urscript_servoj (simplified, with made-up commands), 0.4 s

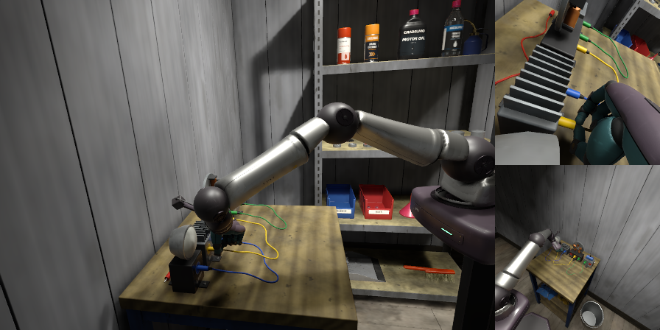R joints 2 72 27 46 119 -89 -36, 694 -27 41, 17 -8 -98, -41 -91 0, 0, tips 15 40 106, 19 54 108, 7 45 62, -10 42 56, -22 41 51. Torso joints 699. Base. Camera 625 691 498, -3 -96 -29, -100 5 -7
servoj([0.0303, 1.2484, 0.4791, 0.8077, 2.0760, -1.5520, -0.6217])
rq_move(255)
set_thumb([0.015, 0.040, 0.106])
set_index([0.019, 0.054, 0.108])
set_middle([0.007, 0.045, 0.062])
set_ring([-0.010, 0.042, 0.056])
set_little([-0.022, 0.041, 0.051])
set_torso([0.699])
set_base([0.000, 0.000, 0.0000])

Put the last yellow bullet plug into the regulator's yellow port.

servoj([0.0372, 1.2299, 0.4821, 0.8375, 2.0683, -1.5352, -0.6066])
set_thumb([0.019, 0.048, 0.100])
set_index([0.021, 0.045, 0.100])
set_middle([0.007, 0.044, 0.067])
set_ring([-0.010, 0.042, 0.059])
set_little([-0.022, 0.041, 0.053])
set_base([0.000, 0.000, -0.0005])
